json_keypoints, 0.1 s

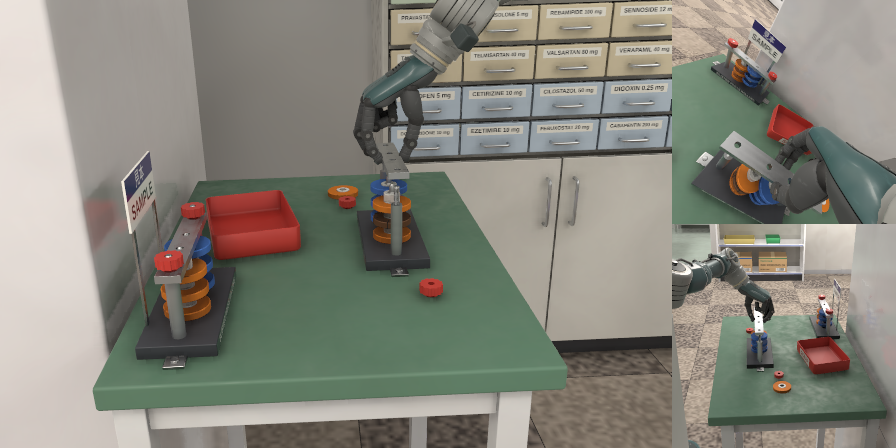R 491 -21 141, 0 0 -100, 99 14 0, 23, tips 14 26 124, 24 64 125, 6 64 126, -10 41 57, -22 41 52. Camera 451 920 406, 12 -92 -37, -99 -12 -3
{"arm": {"points": [491.9, -21.0, 261.0, 470.1, -24.2, 141.1, 512.6, -18.1, 140.9], "thumb": [14.5, 26.4, 124.1], "index": [24.1, 64.2, 124.9], "middle": [6.1, 64.4, 125.8], "ring": [-9.8, 41.2, 57.2], "little": [-21.6, 40.8, 52.0]}}

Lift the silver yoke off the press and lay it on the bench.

{"arm": {"points": [502.6, -11.3, 289.7, 487.8, -13.6, 169.8, 516.1, -11.0, 169.6], "thumb": [15.9, 44.6, 119.1], "index": [22.8, 55.6, 122.3], "middle": [5.6, 54.5, 122.2], "ring": [-9.9, 41.2, 57.0], "little": [-21.2, 40.6, 52.2]}}
